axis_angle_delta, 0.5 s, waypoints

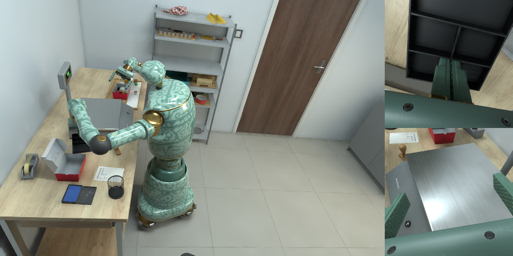R 433 -199 262, 18 90 -40, 95 -6 31, 110. L 488 280 161, 1 -5 -100, 90 44 -1, 1. Base. Camera -100 1343 1157, -1 -80 -60, -98 -10 15

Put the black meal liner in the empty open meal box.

right position: 0.0 0.0 0.0
left position: -1.3 7.2 -5.0; rotation: -0.03 0.00 -1.00 17.0; gripper: 0.3
base: 0.0 0.0 0.0
